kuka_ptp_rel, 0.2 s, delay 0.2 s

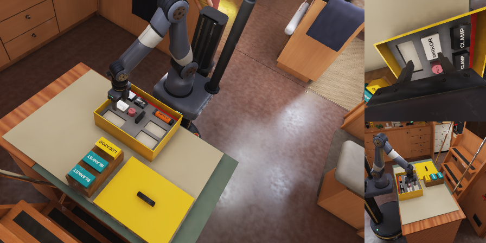R joints 26 26 110 0 44 63, 368 -152 143, 0 0 -100, -100 -1 0, 63. Torso joints 553. Base. Camera 985 354 1191, -56 -16 -81, -52 83 19

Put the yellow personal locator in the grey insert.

PTP_REL {A1 -4.87, A2 3.41, A3 -6.46, A4 -0.34, A5 3.06, A6 5.58}
